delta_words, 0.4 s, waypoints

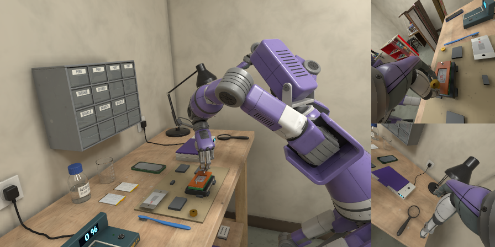R 280 184 1386, 0 100 0, -96 0 29, 96, tips 15 -12 123, 21 106 124, 4 106 125, -13 107 122. L 39 415 881, 0 100 0, -21 0 98, 23, tips 15 -27 124, 24 -65 126, 6 -65 125, -10 -43 56. Base. Camera 497, -2 26 96, 100 8 0

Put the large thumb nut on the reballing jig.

R right 0 L right 1 down 6 away 1 close 15t502488497i499507498m500505498r500500500 B500500500
